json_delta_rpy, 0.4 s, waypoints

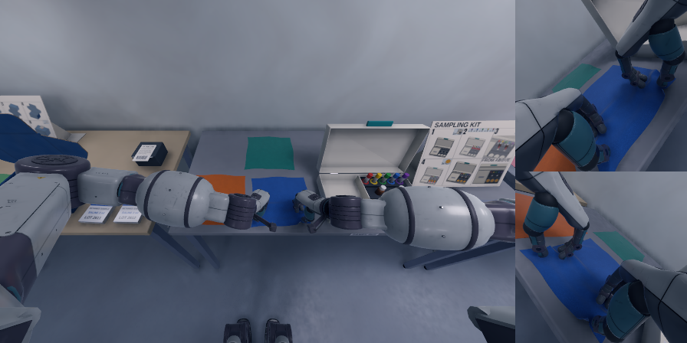R 452 -181 20, 0 0 -100, 94 35 0, 23, tips 22 38 152, 30 81 154, 6 82 154. L 455 -9 20, 0 0 -100, -94 34 0, 23, tips 22 -37 153, 30 -79 154, 6 -82 154. Base. Head 0 50. Camera 132 0 672, 64 0 -77, 0 -100 0

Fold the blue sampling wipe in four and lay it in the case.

{"right": {"position": {"x": 0.0, "y": -1.0, "z": -3.0}, "rotation": {"roll": -0.3, "pitch": 0.7, "yaw": 0.0}, "grip": 0.28, "thumb": {"thumb_x": 0.0, "thumb_y": -5.2, "thumb_z": 0.8}, "index": {"index_x": 0.0, "index_y": 1.2, "index_z": 0.5}, "middle": {"middle_x": 0.0, "middle_y": -0.3, "middle_z": 0.4}}, "left": {"position": {"x": 1.0, "y": -0.1, "z": -3.1}, "rotation": {"roll": -0.3, "pitch": 0.2, "yaw": 0.1}, "grip": 0.28, "thumb": {"thumb_x": 0.1, "thumb_y": 4.6, "thumb_z": 1.0}, "index": {"index_x": -0.2, "index_y": -5.5, "index_z": 0.7}, "middle": {"middle_x": 0.0, "middle_y": -1.4, "middle_z": 0.9}}, "base": {"forward": 0.1, "left": 0.1, "turn_left": 0.0}, "head": {"pan": -0.1, "tilt": 0.0}}
